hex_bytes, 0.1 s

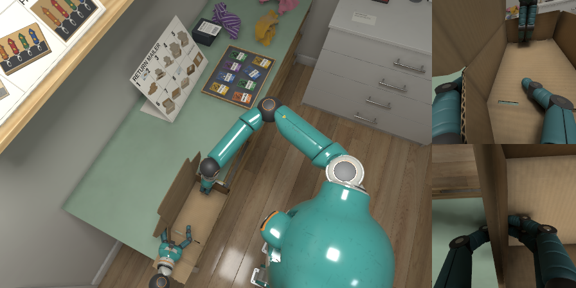R -92 1163 368, -8 100 4, -43 0 -90, 11, tips 0 -16 143, 12 13 144, -12 13 144. L -214 1159 194, 18 36 91, 94 23 -27, 60, tips 0 39 145, 12 -39 147, -12 -37 147. Base. Camera 2032, -5 90 44, 100 5 0

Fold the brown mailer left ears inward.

8017F2808800800800FFF8008008008008008008007F280080080080080080080085A800800800800800800800800800800800800
